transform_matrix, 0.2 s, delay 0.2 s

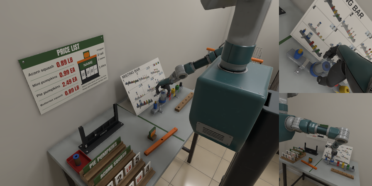R 469 -393 124, -1 -1 -100, 100 7 -1, 57, tips 15 11 124, 23 83 126, 6 83 126, -10 40 65, -22 39 59. Base. Camera -9 523 833, 49 -66 -57, -80 -60 0
matrix: -0.073 0.997 -0.011 0.469 0.997 0.073 -0.007 -0.393 -0.006 -0.011 -1.000 0.124; gripper: 0.057; thumb: 0.015 0.011 0.124; index: 0.023 0.083 0.126; middle: 0.006 0.083 0.126; ring: -0.010 0.040 0.065; little: -0.022 0.039 0.059
base: 0.000 0.000 0.000

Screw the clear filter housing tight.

matrix: -0.397 0.918 -0.012 0.469 0.918 0.397 -0.009 -0.395 -0.004 -0.014 -1.000 0.124; ring: -0.010 0.040 0.066; little: -0.021 0.039 0.059
